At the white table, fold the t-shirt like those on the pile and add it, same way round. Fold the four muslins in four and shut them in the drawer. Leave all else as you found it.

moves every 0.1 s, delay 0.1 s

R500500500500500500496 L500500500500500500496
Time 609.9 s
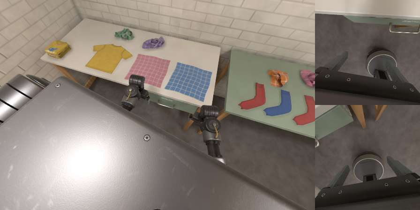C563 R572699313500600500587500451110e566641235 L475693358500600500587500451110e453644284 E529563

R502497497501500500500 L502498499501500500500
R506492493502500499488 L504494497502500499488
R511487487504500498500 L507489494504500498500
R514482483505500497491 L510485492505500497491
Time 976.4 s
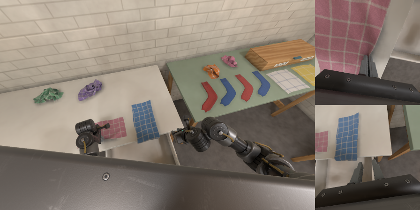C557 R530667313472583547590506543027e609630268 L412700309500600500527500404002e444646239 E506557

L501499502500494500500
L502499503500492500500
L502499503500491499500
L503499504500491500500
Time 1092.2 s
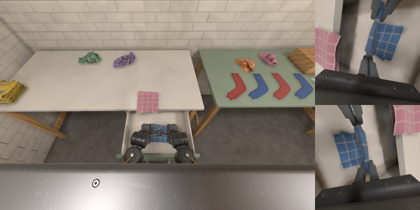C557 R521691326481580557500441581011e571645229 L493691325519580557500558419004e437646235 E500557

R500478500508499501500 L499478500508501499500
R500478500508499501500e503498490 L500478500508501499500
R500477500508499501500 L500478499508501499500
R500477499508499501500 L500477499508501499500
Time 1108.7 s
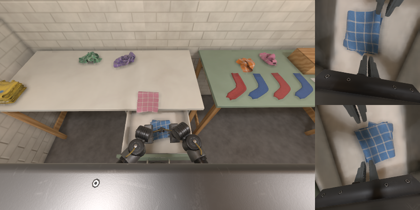C557 R525701319481596523494476597010e567646236 L495703321514594532503532405005e442646241 E500557

L492511513509501503500
L493512511508501503500
L494513511506500502500
L495513511505499502500
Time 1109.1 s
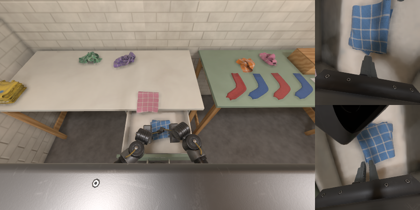C557 R525701319481596523494476597010e567646236 L491709327510589545500545411000e437646245 E500557

L495514510505499502500
L495515509505499501500
L496514508504499501500
L497513508503499501500
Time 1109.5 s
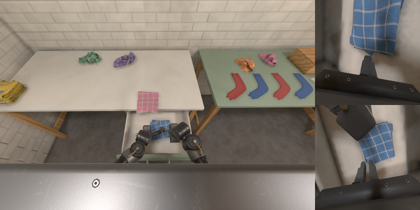C557 R525701319481596523494476597010e567646236 L489714330507586550500551414000e438646246 E500557

L498511506503499501500
L499508504
L500504501501500501500
hold
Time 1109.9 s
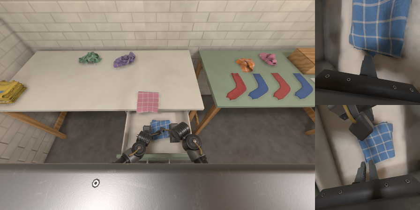C557 R525701319481596523494476597010e567646236 L488719333506584554500554416000e440646248 E500557

hold
hold
L500501500
L500501501
L500501502
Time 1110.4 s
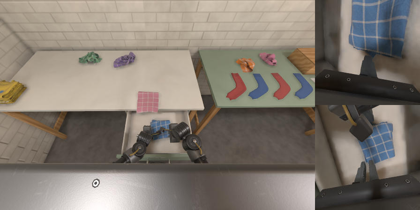C557 R525701319481596523494476597010e567646236 L488719333505584554500554416000e440646248 E500557

L501501503
L501501503
L501501503
L500502502
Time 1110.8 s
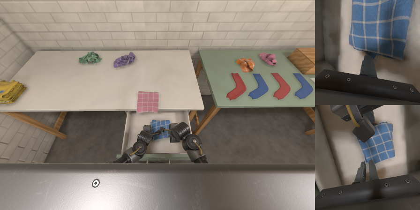C557 R525701319481596523494476597010e567646236 L488720334505584554500554416000e441646250 E500557

L500502501
L499503500
L500503500
L500503500
